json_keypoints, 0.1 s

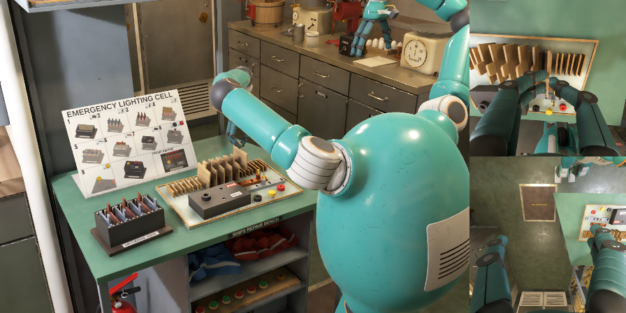R 329 -271 457, 0 0 -100, 0 100 0, 126, tips 0 -75 146, 12 74 147, -12 74 147. L 559 86 131, 0 4 -100, -8 -100 -4, 0, tips 0 9 145, 12 -8 146, -12 -8 146. Base. Camera -717 938 843, 75 -49 -45, -55 -83 -1
{"right": {"points": [329.1, -270.6, 577.0, 328.8, -343.6, 457.0, 328.9, -197.5, 457.1], "thumb": [0.0, -74.9, 145.6], "index": [11.5, 73.6, 146.7], "middle": [-11.5, 73.6, 146.7]}, "left": {"points": [559.4, 80.9, 251.3, 558.1, 76.3, 131.0, 559.6, 96.2, 131.9], "thumb": [0.0, 8.6, 144.9], "index": [11.5, -8.2, 146.2], "middle": [-11.5, -8.0, 146.3]}, "base": [0.0, 0.0, 0.000]}

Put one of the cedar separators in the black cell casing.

{"right": {"points": [328.7, -270.7, 577.0, 328.4, -343.7, 457.0, 328.6, -197.6, 457.1]}, "left": {"points": [559.7, 82.2, 297.3, 558.4, 77.7, 177.0, 559.9, 97.6, 177.9], "thumb": [0.0, -0.4, 140.9], "index": [11.5, -2.4, 143.9], "middle": [-11.5, -2.2, 144.1]}}
